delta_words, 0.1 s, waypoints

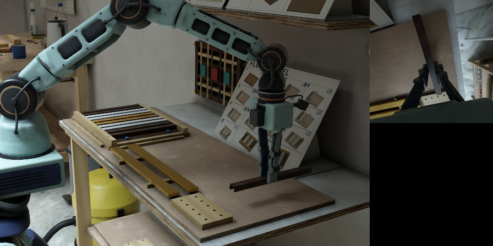R 204 475 1155, 1 100 0, 49 -1 -87, 19. Base. Camera 1418, 0 29 96, 100 0 0

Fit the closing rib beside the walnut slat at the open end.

R left 71 up 9 away 92 tipaway 0 close 11 B500499500
